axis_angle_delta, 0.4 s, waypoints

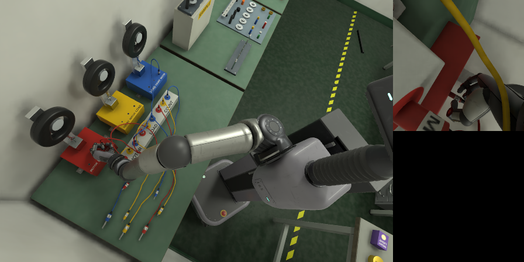R 539 -459 83, -23 -88 -41, 96 -28 6, 10, tips 14 24 90, 14 55 91, 6 37 62, -9 33 55. Base. Camera 428 -128 891, -31 -24 -92, -86 48 17

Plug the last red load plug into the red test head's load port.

position: 0.5 1.8 2.5; gripper: 1.0; thumb: 0.0 -0.1 0.0; index: -0.1 0.1 0.0; middle: 0.0 0.0 0.0; ring: 0.0 0.0 0.0
base: 0.0 0.0 0.0
